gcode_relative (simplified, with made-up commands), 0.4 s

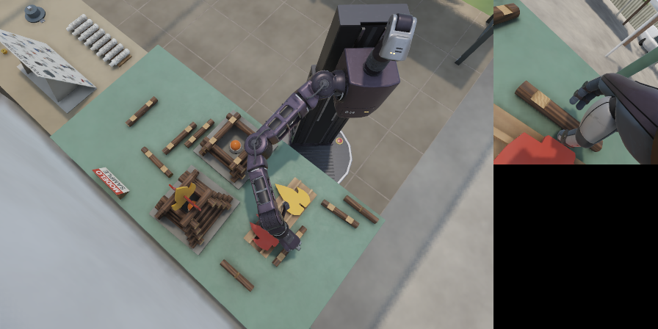R 583 -276 74, -2 1 -100, 68 73 -1, 40, tips 12 13 105, 20 66 105, 5 66 105, -8 34 56, -18 33 50. Base. Camera 661 -442 1225, -31 1 -95, 2 100 0

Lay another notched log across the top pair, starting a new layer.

G91 G1 X15.0 Y7.1 Z-8.8 A0.0 B0.0 C0.0 S39.8
